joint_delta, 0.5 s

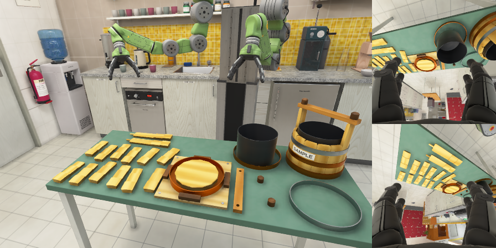R joints 51 9 63 43 98 -148 -107, 495 -479 1137, 41 39 -82, -69 73 0, 126, tips 18 -74 147, 18 74 147, -18 74 147, -18 -74 147. L joints -15 -45 61 122 114 148 39, 376 140 1136, 44 -2 -90, 4 100 0, 126, tips 18 74 147, 18 -74 147, -18 -74 147, -18 74 147. Torso joints 844. Base. Camera 1369 317 1370, -81 -40 -43, -43 90 -4

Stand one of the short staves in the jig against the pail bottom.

R497509490500492505496500t500500500i500500500m500500500r500500500 L497505503491497501501500i500500500m500500500 B555454529
